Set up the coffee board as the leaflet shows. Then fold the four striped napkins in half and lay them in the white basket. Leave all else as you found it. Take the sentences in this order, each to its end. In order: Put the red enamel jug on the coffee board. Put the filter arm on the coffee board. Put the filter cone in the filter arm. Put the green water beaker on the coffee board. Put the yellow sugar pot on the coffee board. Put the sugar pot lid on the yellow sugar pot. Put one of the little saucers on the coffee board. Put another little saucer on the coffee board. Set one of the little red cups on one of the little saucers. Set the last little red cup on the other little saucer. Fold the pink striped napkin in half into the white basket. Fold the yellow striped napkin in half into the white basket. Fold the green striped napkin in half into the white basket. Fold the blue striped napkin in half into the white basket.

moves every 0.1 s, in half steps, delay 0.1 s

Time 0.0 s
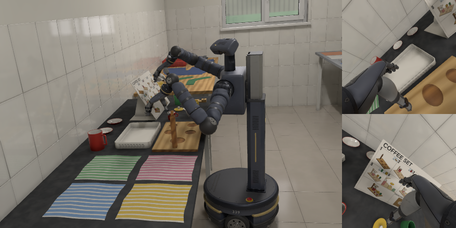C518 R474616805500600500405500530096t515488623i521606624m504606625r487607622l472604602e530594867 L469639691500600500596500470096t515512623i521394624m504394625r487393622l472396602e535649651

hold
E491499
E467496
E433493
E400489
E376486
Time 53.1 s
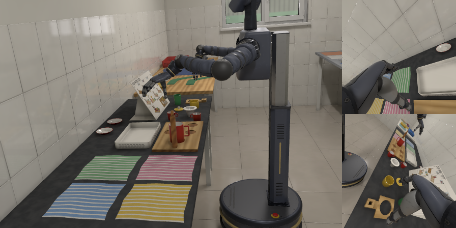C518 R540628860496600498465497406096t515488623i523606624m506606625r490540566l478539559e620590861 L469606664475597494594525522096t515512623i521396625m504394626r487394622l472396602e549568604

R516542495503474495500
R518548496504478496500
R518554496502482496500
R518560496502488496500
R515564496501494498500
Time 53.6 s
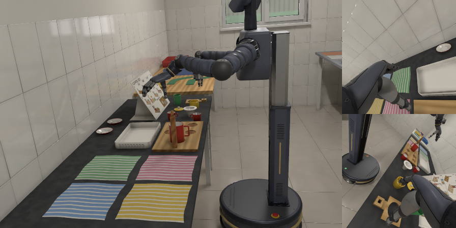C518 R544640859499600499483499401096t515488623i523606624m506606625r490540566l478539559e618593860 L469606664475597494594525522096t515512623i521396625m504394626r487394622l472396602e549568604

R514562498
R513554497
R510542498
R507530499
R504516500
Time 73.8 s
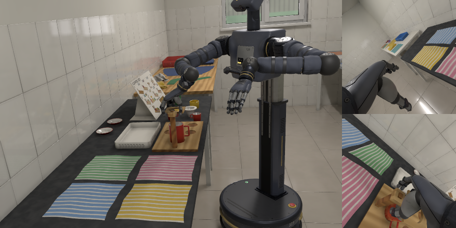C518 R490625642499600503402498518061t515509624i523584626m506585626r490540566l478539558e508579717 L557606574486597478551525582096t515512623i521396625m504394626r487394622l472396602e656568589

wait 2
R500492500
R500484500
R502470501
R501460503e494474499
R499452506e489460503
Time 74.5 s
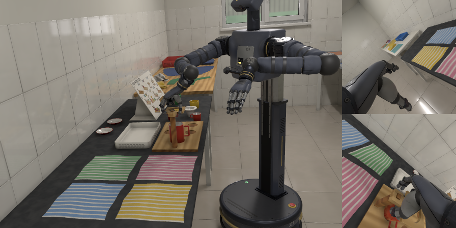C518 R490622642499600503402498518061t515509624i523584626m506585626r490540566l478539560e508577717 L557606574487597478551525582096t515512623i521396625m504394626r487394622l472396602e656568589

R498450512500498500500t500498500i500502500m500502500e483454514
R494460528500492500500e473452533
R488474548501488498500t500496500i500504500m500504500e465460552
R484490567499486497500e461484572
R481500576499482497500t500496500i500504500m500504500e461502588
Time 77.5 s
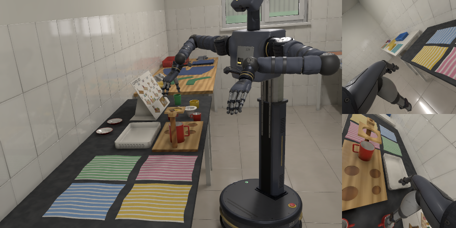C518 R491625746500600500428500431096t515488623i524604625m506606626r490540566l478539560e537557836 L557606574486597478551525582096t515512623i521396625m504394626r487394622l472396602e656568589

R546522562500480500500
R547524564501478498500
R545524563501478498500
R546524562500480500500e558456507
R544524561500480500500e551464503
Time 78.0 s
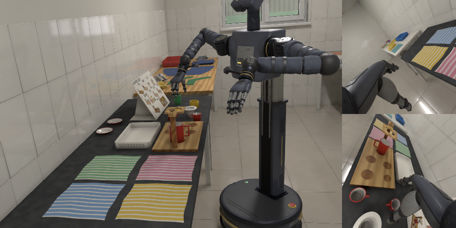C518 R503631763500600500442500419096t515488623i524604625m506606626r490540566l478539560e557547842 L557606574486597478551525582096t515512623i521396625m504394626r487394622l472396602e656568589

R541530554500482500500e542478502
R539540546500486500500
R532548533500490500500
R524552522
R518550512
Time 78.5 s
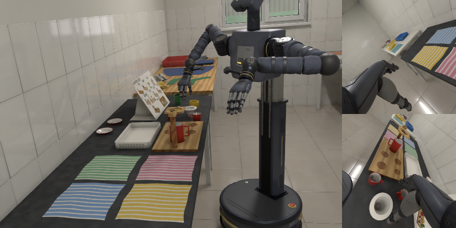C518 R514640776500600500453500412096t515488623i524604625m506606626r490540566l478539560e567543843 L557606574486597478551525582096t515512623i521396625m504394626r487394622l472396602e656568589

R514544508
R511532506
R507518504
R504508502
hold
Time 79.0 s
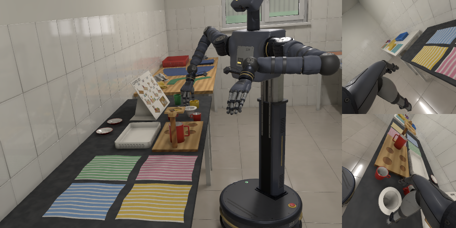C518 R517650778500600500454500411096t515488623i524604625m506606626r490540566l478539560e563546843 L557606574487597478551525582096t515512623i521396625m504394626r487394622l472396602e656568589

hold
hold
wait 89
R500504500
R500508500
R499516502
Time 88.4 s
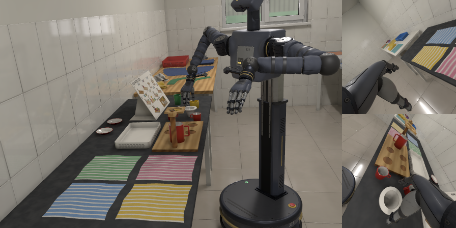C518 R517651778500600500454500411096t515488623i524604625m506606626r490540566l478539560e563546843 L557606574486597478551525582096t515512623i521396625m504394626r487394622l472396602e656568589

R499522502
R498528499
R498530499
R500528500
R500524500
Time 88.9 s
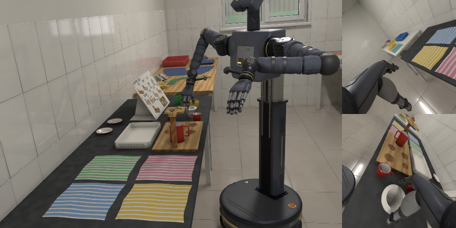C518 R517658778500600500454500411096t515488623i524604625m506606626r490540566l478539560e557549842 L557606574487597478551525582096t515512623i521396625m504394626r487394622l472396602e656568589

R500518500
R500512500
R499506502
hold
hold
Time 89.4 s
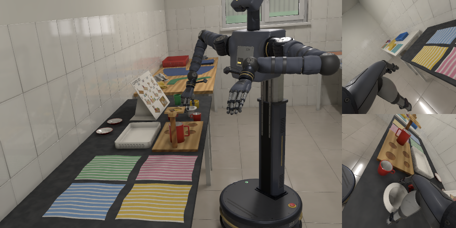C518 R517661778500600500454500411096t515488623i524604625m506606626r490540566l478539560e554551841 L557606574487597478551525582096t515512623i521396625m504394626r487394622l472396602e656568589

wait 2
Rt500504501i500498500m500499499
Rt500509502i500490501m500490500
Rt500509501m500489500
Ri500504499m500495500
Rt500501501i500505500
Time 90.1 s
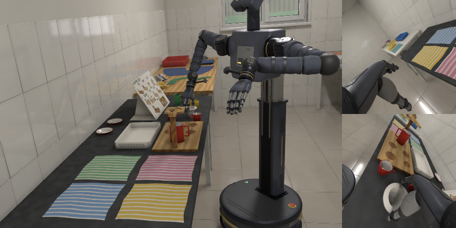C518 R517661778500600500454500411088t515494624i524596626m506598625r490540566l478539560e554551842 L557606574487597478551525582096t515512623i521396625m504394626r487394622l472396602e656568589

Rt500507502i500497501m500497500r500500499l501500499
Rt500514502i500490501m500493500r500500497l501500497
Rt500518501i500490501m500491500
Rr500500497l501500497
Rt501516501i499492501m500491500r500500497l501501497
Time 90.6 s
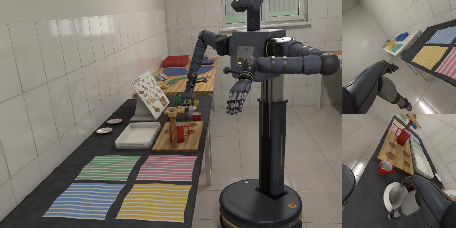C518 R517661778500600500454500411084t515498625i524598626m506596625r490540563l479539557e554551842 L557606574487597478551525582096t515512623i521396625m504394626r487394622l472396602e656568589

Rm500492500r500500497
Rr500500497l500500498
Rr500500497l500500498
hold
R500494500
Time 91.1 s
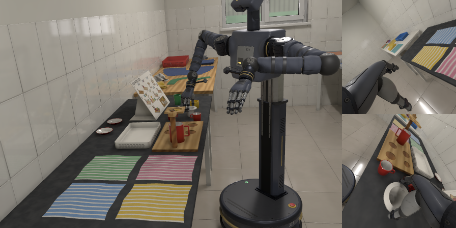C518 R517661778500600500454500411083t515499625i524598626m506595625r491540559l479539553e554552842 L557606574487597478551525582096t515512623i521396625m504394626r487394622l472396602e656568589

R500486500t500516501r499501499l500501499
R500476500
R503466499
R501458498r500501499l500501499
R500458500
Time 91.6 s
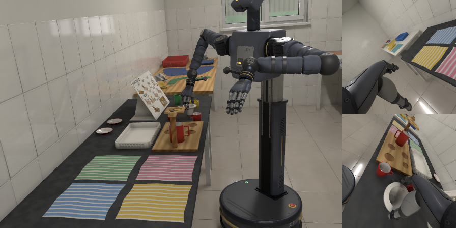C518 R517657778500600500454500411083t515499625i524598626m506595625r490541557l479541552e558549842 L557606574487597478551525582096t515512623i521396625m504394626r487394622l472396602e656568589

R500464500
R500474500r500501499
R500486500
hold
hold
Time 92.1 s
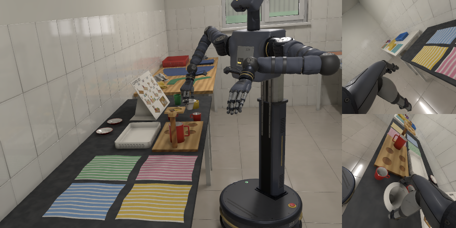C518 R517649778500600500454500411083t515499625i524598626m506595625r490542556l478541551e565546843 L557606574487597478551525582096t515512623i521396625m504394626r487394622l472396602e656568589

R498494499
R496488498
R493476496
R489466492
R483458486500502500500
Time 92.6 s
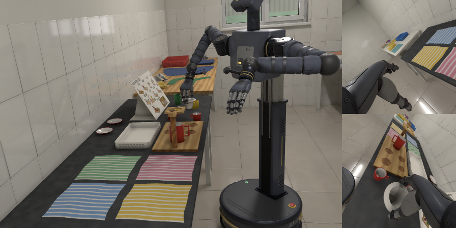C518 R516646778500600500454500411083t515499625i524598626m506595625r490542556l478541551e566545843 L557606574487597478551525582096t515512623i521396625m504394626r487394622l472396602e656568589

R476454482500508500500
R466456475500514500500e482478495
R457462465500520500500e469492494
R452466458500524500500e467512498
R450466457500528500500e472532501
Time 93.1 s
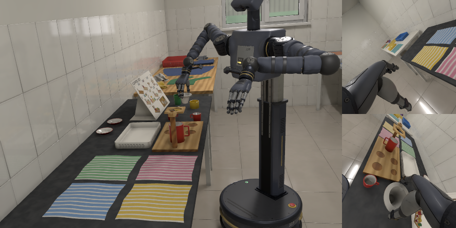C518 R508635772500600500446500416083t515499625i524598626m506595625r490542556l478541551e563541842 L557606574486597478551526582096t515512623i521396625m504394626r487394622l472396602e656568589

R450464457500528500500
R451464460500528500500
R452464458499528502500
R450466457499528502500
R451466455500528500500
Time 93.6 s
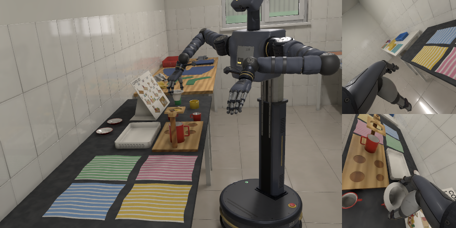C518 R495626761500600500427500432083t515499625i524598626m506595625r490542556l478541551e553550841 L557606574486597478551526582096t515512623i521396625m504394626r487394622l472396602e656568589

R453466456500526500500i498492501m501492500r500501500
R459468455500526500500
R465470451500526500500
R471472448499524502500
R477474446499522502500
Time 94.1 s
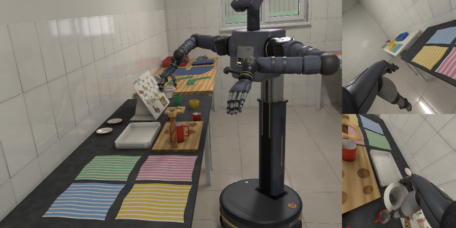C518 R484618749500600500413500451083t515498625i523598625m506595625r490543556l478541551e536557835 L557606574487597478551526582096t515512623i521396625m504394626r487394622l472396602e656568589

R483476443500522500500
R490478440500522500500
R496480436502520501500
R501482435502520501500e430514432
R508484431500518500500e435508428
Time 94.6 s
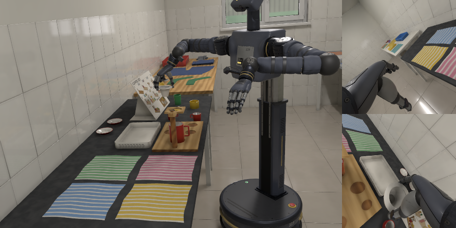C518 R480611733500600500405500470083t515498625i523598625m506595625r490543556l478541551e517563821 L557606574487597478551526582096t515512623i521396625m504394626r487394622l472396602e656568589

R510486431500518500500
R513488430500518500500
R512486427500518500500
R514486428500518500500
R514488428500518500500
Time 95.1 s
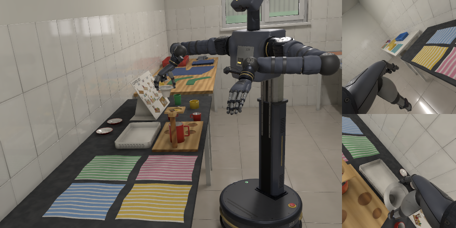C518 R482608715500600500401500487083t515498625i523598625m506595625r490543556l478541551e501565799 L557606574487597478551526582096t515512623i521396625m504394626r487394622l472396602e656568589

R514488428500518500500
R514486428500516500500e475492404
R514486428500516500500e481474405
R513488430500518500500e486460408
R513490430500516500500e494452410 Le500502500
